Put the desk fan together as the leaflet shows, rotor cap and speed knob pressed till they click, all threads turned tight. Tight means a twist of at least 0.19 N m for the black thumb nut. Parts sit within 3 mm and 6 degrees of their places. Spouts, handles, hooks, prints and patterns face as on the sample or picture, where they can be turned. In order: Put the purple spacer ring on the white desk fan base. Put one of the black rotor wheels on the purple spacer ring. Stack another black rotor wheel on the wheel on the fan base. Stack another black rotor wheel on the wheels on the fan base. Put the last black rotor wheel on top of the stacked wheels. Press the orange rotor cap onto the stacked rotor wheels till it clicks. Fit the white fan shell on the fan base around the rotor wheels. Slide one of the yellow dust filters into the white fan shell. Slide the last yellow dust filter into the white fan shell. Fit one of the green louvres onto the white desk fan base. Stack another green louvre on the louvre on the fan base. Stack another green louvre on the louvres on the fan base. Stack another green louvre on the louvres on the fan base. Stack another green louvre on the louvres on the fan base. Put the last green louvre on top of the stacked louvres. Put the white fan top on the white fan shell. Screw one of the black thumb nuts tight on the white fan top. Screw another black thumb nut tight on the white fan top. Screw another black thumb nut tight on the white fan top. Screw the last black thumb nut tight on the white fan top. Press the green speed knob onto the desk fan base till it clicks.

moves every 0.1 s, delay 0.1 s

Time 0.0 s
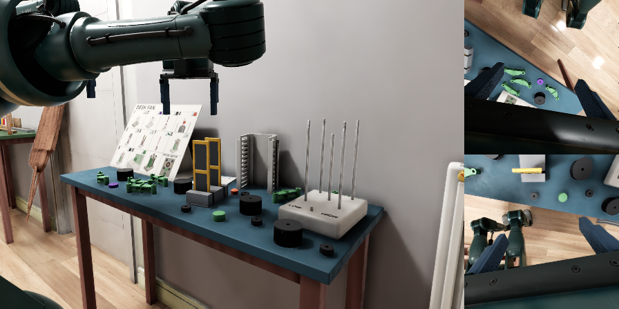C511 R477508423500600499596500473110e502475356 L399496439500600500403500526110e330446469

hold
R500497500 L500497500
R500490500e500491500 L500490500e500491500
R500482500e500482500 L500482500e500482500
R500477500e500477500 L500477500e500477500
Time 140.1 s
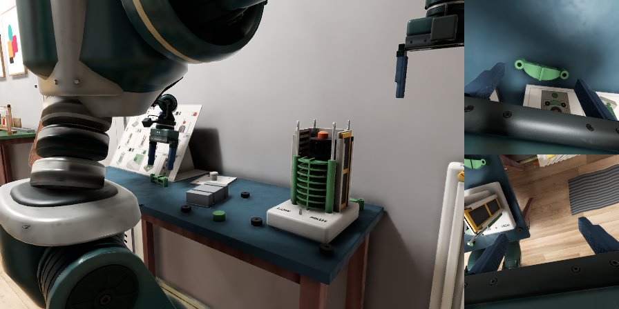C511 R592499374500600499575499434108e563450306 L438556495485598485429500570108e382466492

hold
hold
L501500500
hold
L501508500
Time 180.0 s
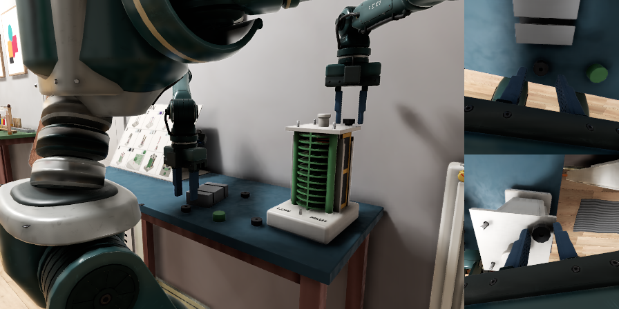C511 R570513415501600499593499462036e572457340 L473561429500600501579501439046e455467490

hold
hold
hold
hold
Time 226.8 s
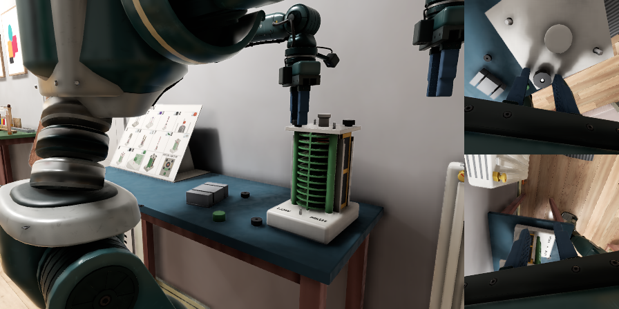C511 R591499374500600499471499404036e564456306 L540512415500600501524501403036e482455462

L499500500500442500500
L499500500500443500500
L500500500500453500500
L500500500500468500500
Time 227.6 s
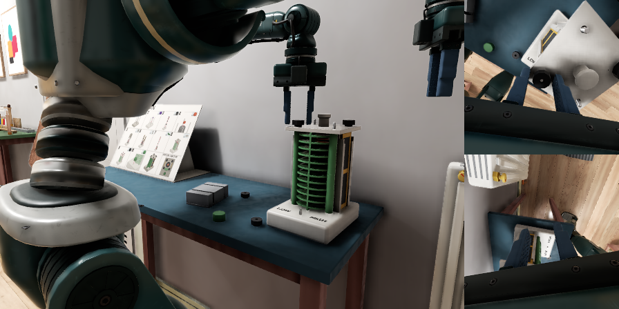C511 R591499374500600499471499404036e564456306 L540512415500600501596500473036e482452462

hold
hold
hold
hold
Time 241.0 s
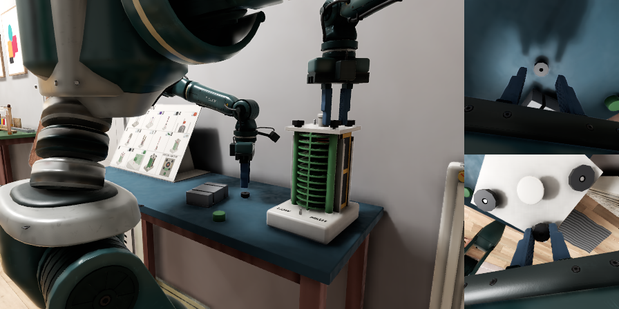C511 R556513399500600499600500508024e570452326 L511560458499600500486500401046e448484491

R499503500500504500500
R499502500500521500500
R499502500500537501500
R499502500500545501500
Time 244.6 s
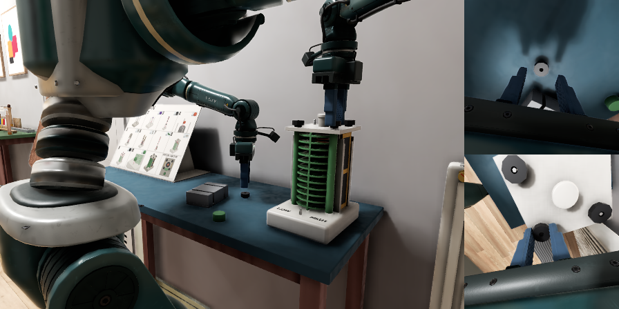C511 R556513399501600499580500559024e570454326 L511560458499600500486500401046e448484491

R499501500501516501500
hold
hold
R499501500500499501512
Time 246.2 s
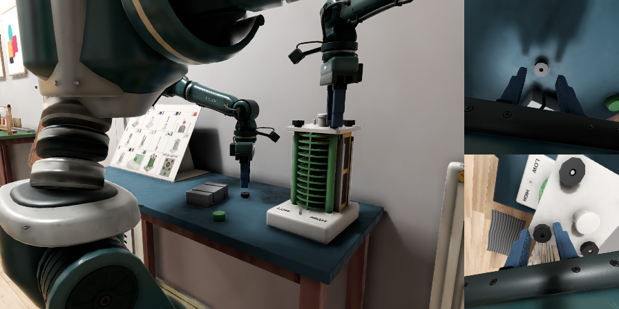C511 R555513399500600499498501600036e570455326 L511560458499600500486500401046e448484491

R501500500501440499500e500501498
R501500500501440499500
R500500500500441500500
R500500500500440500500e500501500
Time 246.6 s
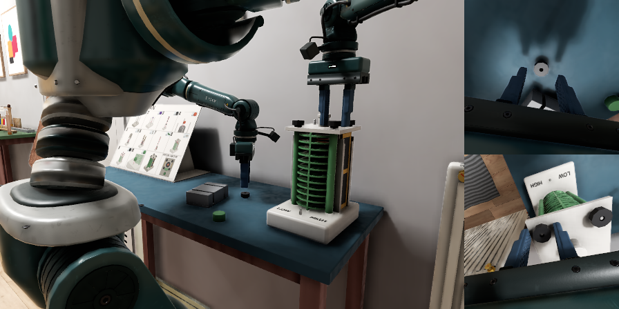C511 R556513399500600500422500563036e570456326 L511560458499600500486500401046e448484491

R500500500500440500500
R500500500501441499500
R500500500501441499500e500502499
R500500500500441500500
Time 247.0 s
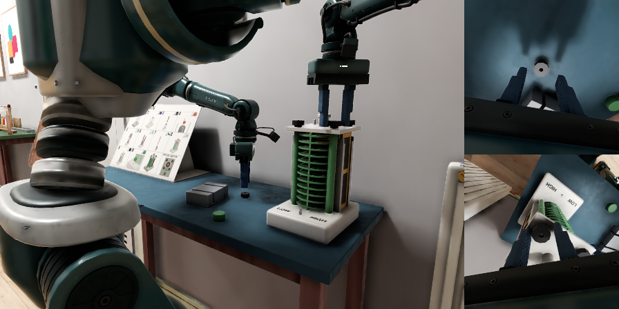C511 R556513399500600500402500479036e571457326 L511560458499600500486500401046e448484491

R500500500500441500500
R500500500500441500500e500500500
R500500500500441499500
R500500500500441499500
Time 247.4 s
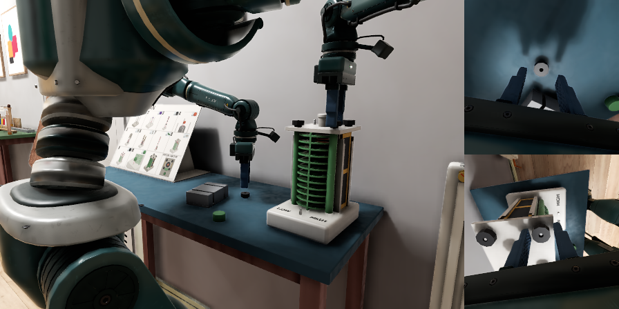C511 R556513399500600500453500412036e571457326 L511560458499600500486500401046e448484491

R500500500500440500500
R500500500500440500500e500499499
R500500500500441500500
R500500500500441499500
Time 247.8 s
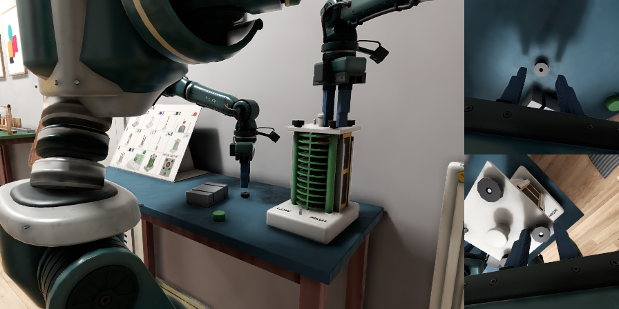C511 R556513399500600500537500407036e571458326 L511560458499600500486500401046e448484491

R500500500500440500500
R500500500500444500500e500500500
R500500500500459500500
R499500500500476500500
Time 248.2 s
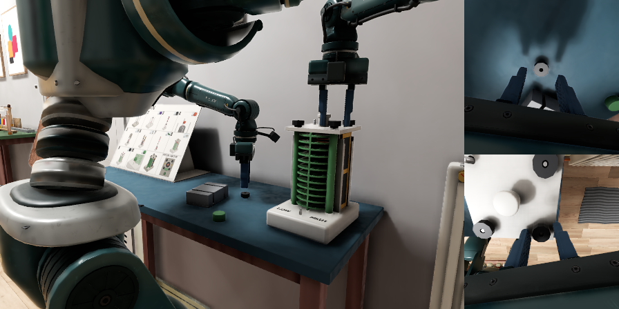C511 R556513399500600500593500464036e571459326 L511560458499600500486500401046e448484491

R499500500500489500500
hold
hold
R500500500500500500483
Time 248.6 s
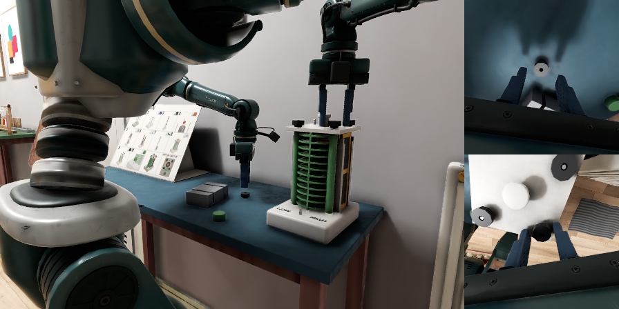C511 R555513399500600499598500479036e571459326 L511560458499600500486500401046e448484491

hold
hold
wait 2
R500500500500500500492
R500500500500505500500
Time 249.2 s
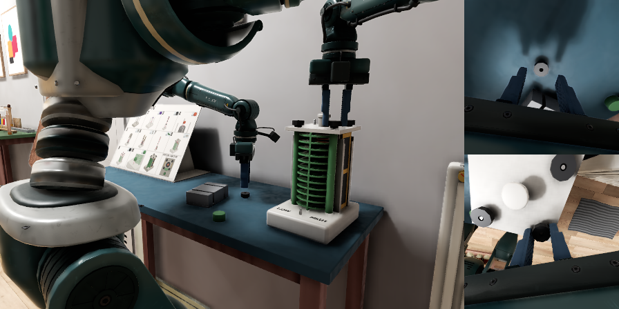C511 R556513399500600499598500479025e571459326 L511560458499600500486500401046e448484491

R500500500500525500500
R500500500500544500500
R500500500500552500500e500498499
R500500500500555500500
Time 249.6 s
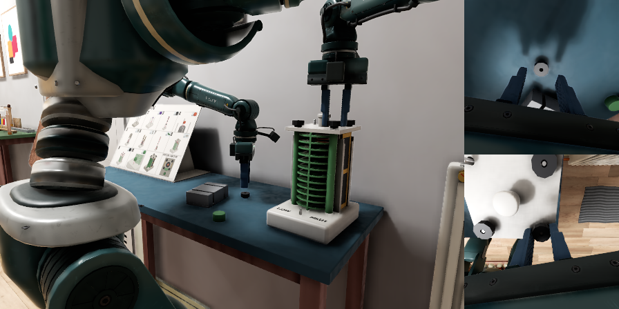C511 R556513399500600500585500448025e571459326 L511560458499600500486500401046e448484491

R500500500500555501500
R500500500500555501500e499496500
R501500500500555500500 Le502498500
R501500500500555500500
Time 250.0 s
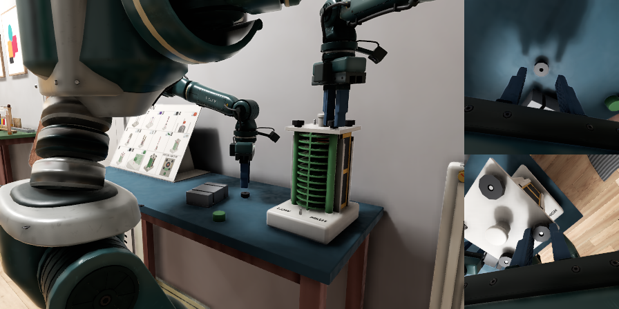C511 R556513399500600500521500402025e571458326 L511560458499600500486500401046e448484491

R501500500500555500500 L501500500
R501500499500555501500
R501500499500555501500
R501500499500555500500
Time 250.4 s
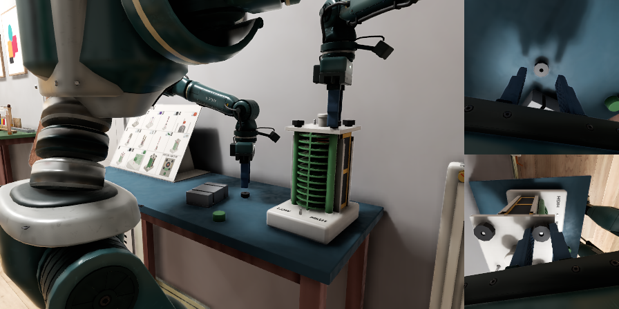C511 R556513399500600500444500417025e571457326 L512560458499600500486500401046e449483491

R500500499499554500500
R500500498499555500500
R500500498499555500500e500496498
R500500498499555501500
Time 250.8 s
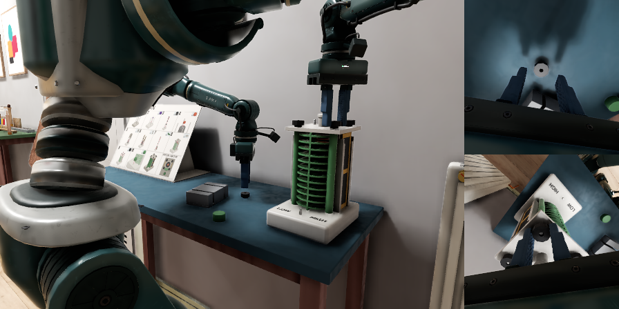C511 R556513399500600500401500483025e571457326 L512561458499600500486500401046e449483491

R500500498499555501500
R499500498500554501500
R499500498500554501500e499496499
R499500498500555501500
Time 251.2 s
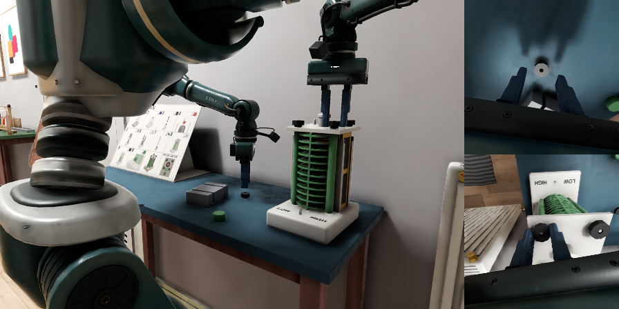C511 R556513399501600500419500559025e570456326 L512561458499600500486500401046e449483491

R499500499499555502500
R499500499500554502500
R499500499500555501500
R499500499500555501500
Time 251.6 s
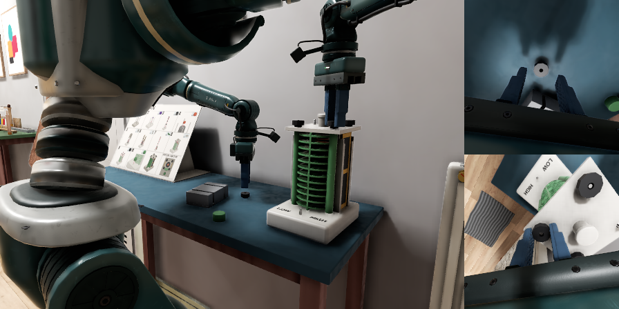C511 R556513399500600500487500599025e570455326 L512561458499600500486500401046e449483491

R499499499500554501500e499495499
R499499499500555501500
R499499500500555500500
R499499500500549500500
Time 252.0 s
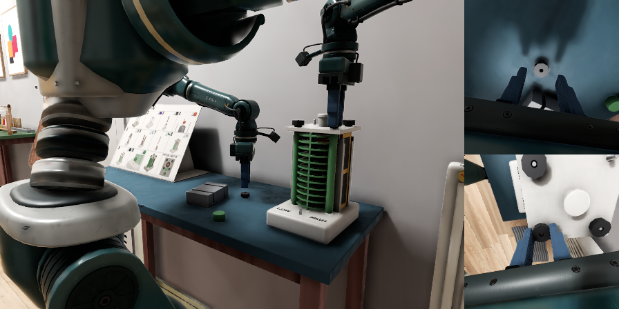C511 R556513399500600500563500577025e570454326 L512561458499600500486500401046e449483491

R499499500500530501500
hold
hold
R499499500500500500511
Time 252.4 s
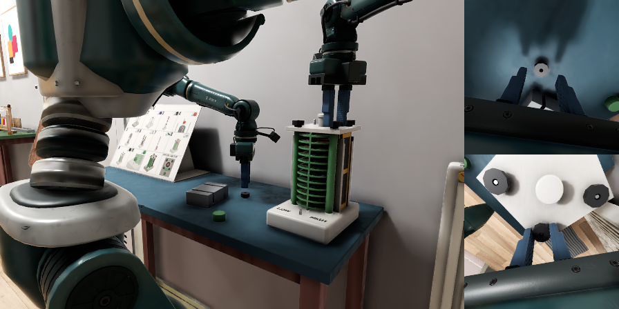C511 R556513399500600500591500541025e570454326 L512560458499600500486500401046e449483491

hold
hold
hold
hold
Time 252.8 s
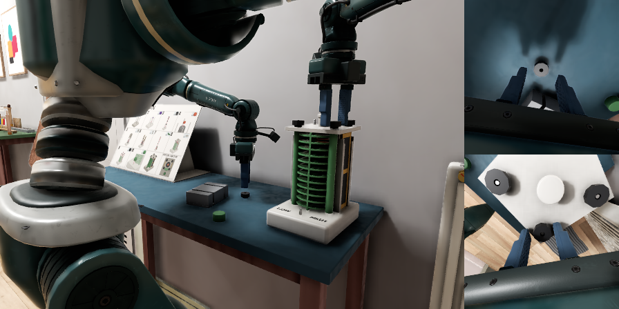C511 R556513399500600500591500541036e570454326 L512560458499600500486500401046e449483491

R500501500500491500500
R500500500500477500500
R500500500500462500500e500499500
R500500500500449500500
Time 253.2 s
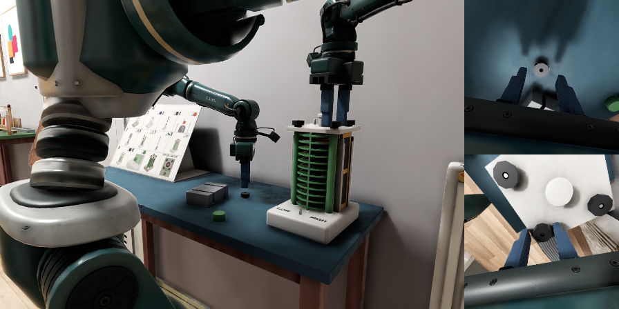C511 R556513399500600500580500561036e570454326 L512560458499600500486500401046e449483491

R500500500500443500500
R500500500500441499500
R500500500500441499500e500499500
R500500499500440500500
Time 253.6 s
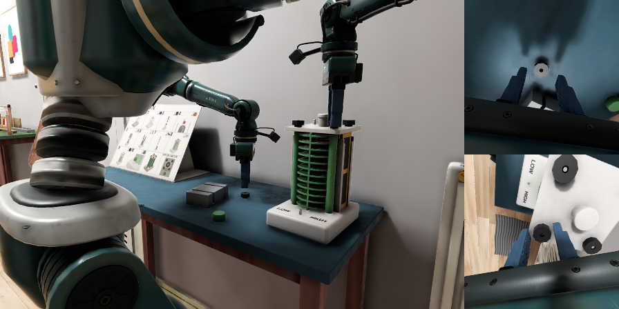C511 R556513399500600499508501600036e570455326 L512561458499600500486500401046e449483491

R500500500500440500500
R501500500500441500500
R501500500501441500500
R500500500501441500500e500501498
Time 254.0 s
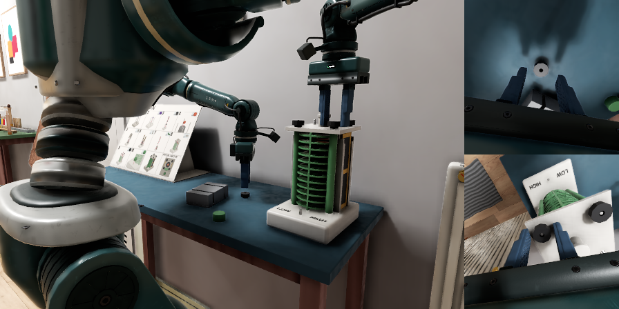C511 R556513399500600499429500570036e570456326 L512560458499600500486500401046e449483491

R500500500500440499500
R500500500500440499500
R500500500500440500500e500502500
R500500500500441500500
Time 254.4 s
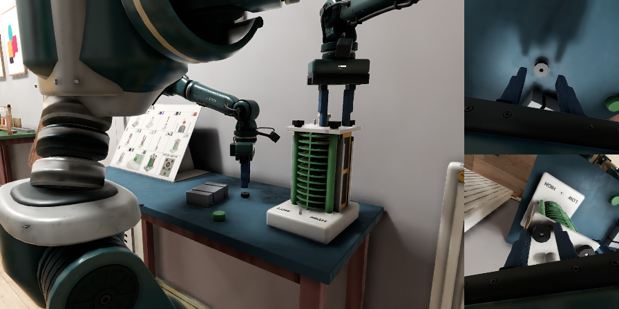C511 R556513399500600499401500490036e571457326 L512561458499600500486500401046e449483491

R500500500500441500500e500500500
R500500500500441500500
R500500500501441500500
R500500500501440500500e500502499
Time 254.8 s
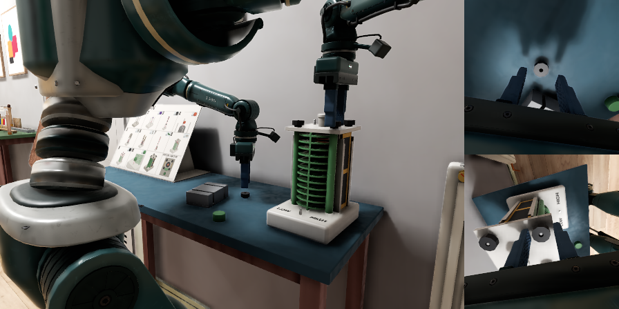C511 R556513399500600499443499418036e571457326 L512560458499600500486500401046e449483491

R500500500500440499500
R500500500500440499500
R500500500500440500500e500501500
R500500500500441500500
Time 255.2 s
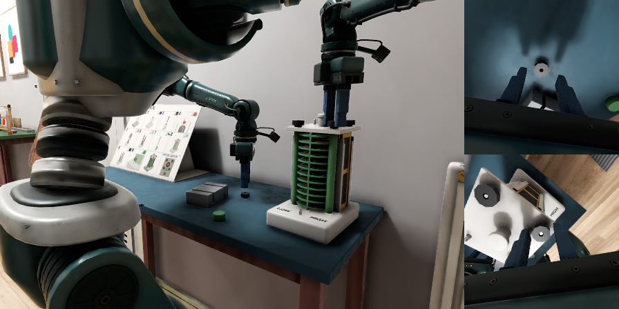C511 R556513399500600500528500404036e571458326 L512561458499600500486500401046e449483491

R500500500500441500500
R499500500500440499500e500500501
R500500500500451499500
R500500500500468500500
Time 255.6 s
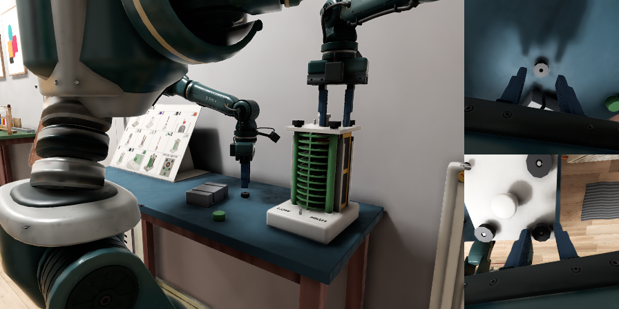C511 R556513399500600500591500459036e571459326 L512561458499600500486500401046e449483491

R500500500500483500500
hold
R500500500500499500500
hold
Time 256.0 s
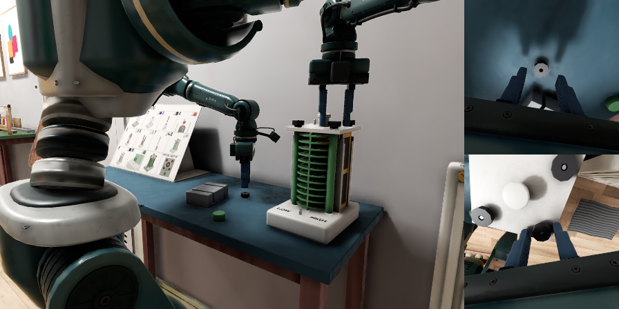C511 R556513399500600500598500480036e571459326 L512560458499600500486500401046e449483491

R500500500500500500483
hold
hold
hold
hold
